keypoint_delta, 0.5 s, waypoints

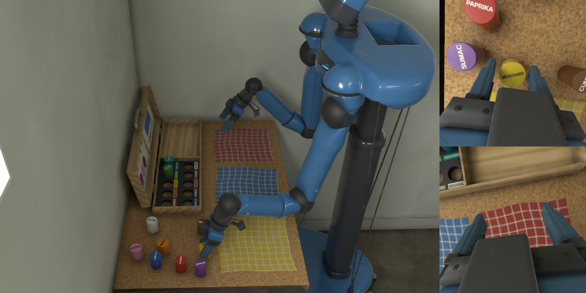R 23 1196 1765, -57 82 -2, -3 0 100, 94. L -48 1285 1117, -38 93 -1, -3 0 100, 54. Base. Camera 2154, 0 60 80, 100 -1 0

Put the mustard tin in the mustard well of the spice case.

R500500500 L501502500499500491499500508 B500500500
